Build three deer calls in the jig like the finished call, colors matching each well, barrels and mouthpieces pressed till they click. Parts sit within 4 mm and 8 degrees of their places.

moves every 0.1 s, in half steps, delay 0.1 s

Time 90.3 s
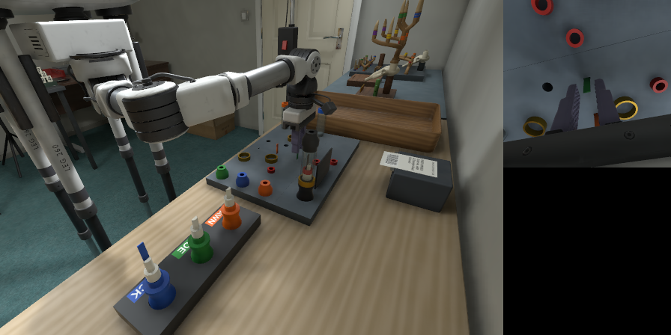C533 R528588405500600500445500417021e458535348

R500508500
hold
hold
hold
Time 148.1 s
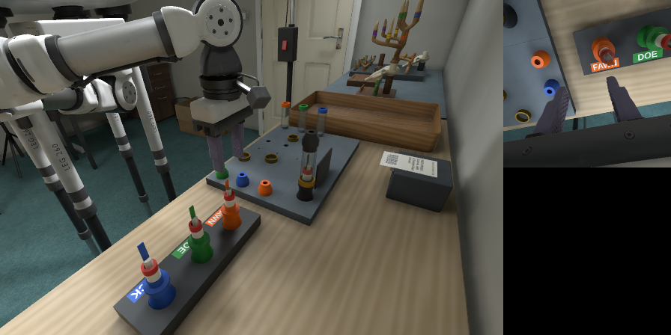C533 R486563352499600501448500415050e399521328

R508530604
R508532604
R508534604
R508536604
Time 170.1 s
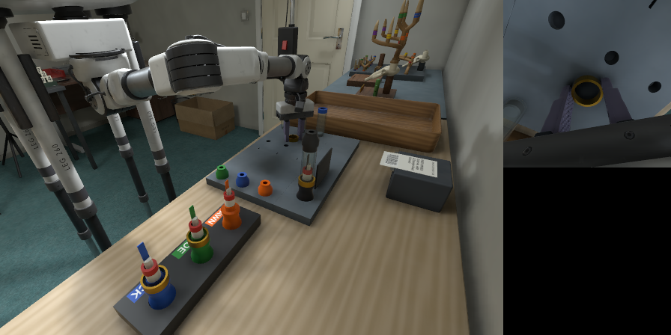C533 R529594437500600500403500477036e472522367

R488456475500494500500
R476446449500488500500
R465450426500482500500
R459458410500480500500
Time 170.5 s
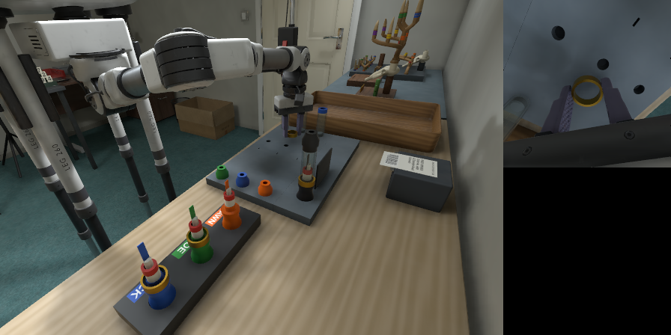C533 R527587431500600500404500472036e467518362

R457462407499478501500
R455466406499478501500
R455468406499478501500
R455470406501478501500
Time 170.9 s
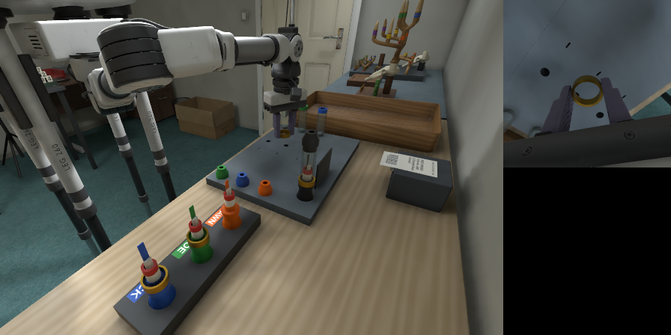C533 R518578411501600500410500457036e452515348

R455472406501478501500
R457472404500478500500
R455472403499478501500
R455472403499478501500e421498472
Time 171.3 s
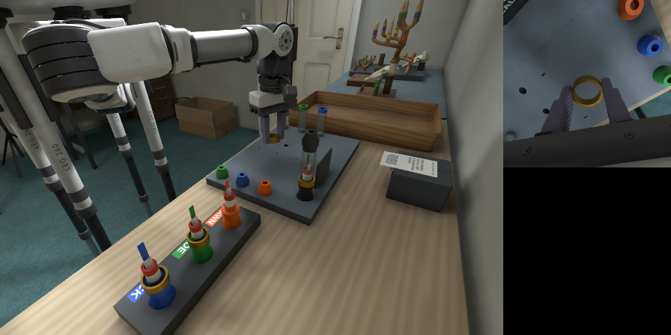C533 R509572391501600501418501443036e434515338

R457474404499478501500e422500476
R457474404500478500500e425504479
R455476403500478500500
R455478403500478500500
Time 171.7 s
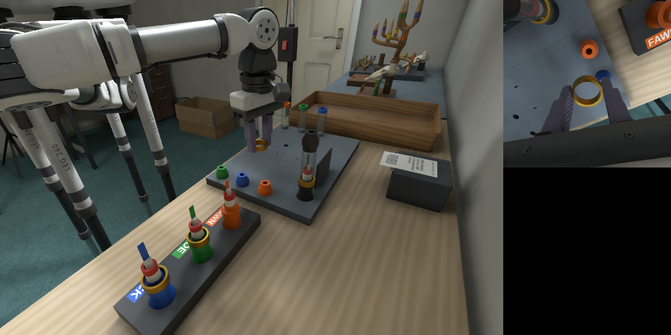C533 R500566370500600501428501430036e417515332

R454480404499478501500
R457488407500478503500
R460496414499480501500
R472516436500484500500
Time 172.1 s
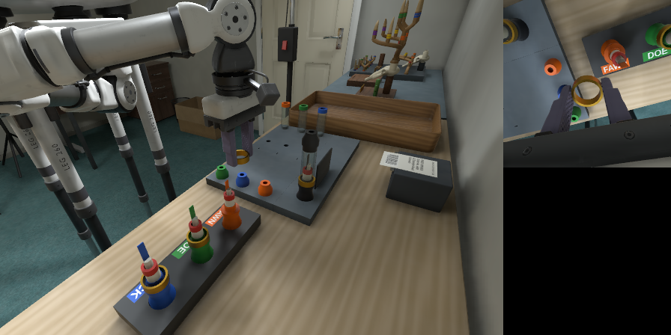C533 R490562349500600501441501419036e403518329

R481534461500490500500
R491546481
R497546494
R501530501
